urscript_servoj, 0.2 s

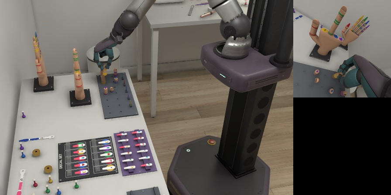R joints 58 39 32 109 -93 17 82, 502 -265 863, -3 1 -100, 84 -54 -3, 6, tips 15 37 124, 24 58 126, 6 58 125, -10 43 56, -22 42 51. Torso joints 653. Base. Camera 922 966 1629, -37 -72 -58, -90 44 1
servoj([1.0176, 0.6851, 0.5656, 1.9039, -1.6293, 0.2920, 1.4227])
rq_move(239)
set_thumb([0.015, 0.037, 0.124])
set_index([0.024, 0.058, 0.126])
set_middle([0.006, 0.058, 0.125])
set_ring([-0.010, 0.043, 0.056])
set_little([-0.022, 0.042, 0.051])
set_torso([0.653])
set_base([0.000, 0.000, 0.0000])

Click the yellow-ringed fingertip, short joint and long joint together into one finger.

servoj([1.0687, 0.7137, 0.5692, 1.8661, -1.5429, 0.2167, 1.1981])
rq_move(255)
set_thumb([0.016, 0.047, 0.121])
set_index([0.022, 0.052, 0.124])
set_middle([0.006, 0.051, 0.123])
set_ring([-0.010, 0.044, 0.055])
set_little([-0.021, 0.042, 0.051])
